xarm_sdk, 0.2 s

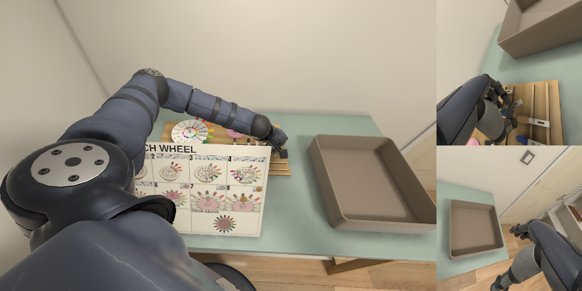R 475 -183 417, 0 0 -100, 100 0 0, 96, tips 15 -12 123, 21 106 124, 4 106 125, -13 107 122, -28 104 102. L 579 201 46, 4 7 -100, -96 28 -2, 0, tips 17 -35 107, 19 -55 108, 6 -44 70, -10 -41 63, -21 -39 56. Base. Head 43 51. Camera 106 51 645, 46 42 -78, 68 -74 0
right.set_servo_cartesian([475.0, -182.8, 417.3, -179.9, 0.0, 89.9])
right.set_gripper_position(850)
right.move_thumb(14.9, -12.0, 123.1)
right.move_index(21.1, 105.7, 124.2)
right.move_middle(3.9, 106.3, 125.3)
right.move_ring(-12.6, 106.7, 121.6)
right.move_little(-28.1, 104.4, 102.2)
left.set_servo_cartesian([578.7, 201.3, 46.3, -179.0, 4.5, -106.1])
left.set_gripper_position(0)
left.move_thumb(17.3, -35.0, 106.5)
left.move_index(18.7, -54.8, 108.1)
left.move_middle(6.3, -43.7, 70.3)
left.move_ring(-9.7, -40.8, 62.5)
left.move_little(-21.0, -39.4, 56.5)
base.move(0.0, 0.0, 0.0)
head.move(42.5, 51.4)

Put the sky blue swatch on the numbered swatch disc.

right.set_servo_cartesian([474.8, -182.8, 417.0, -180.0, 0.0, 89.9])
left.set_servo_cartesian([567.4, 238.8, 55.1, -179.0, 4.5, -87.6])
left.move_thumb(17.4, -37.0, 105.2)
left.move_index(18.8, -53.3, 107.4)
left.move_middle(6.2, -43.1, 70.4)
left.move_ring(-9.8, -41.0, 62.4)
left.move_little(-21.5, -39.4, 57.2)
head.move(42.4, 51.3)
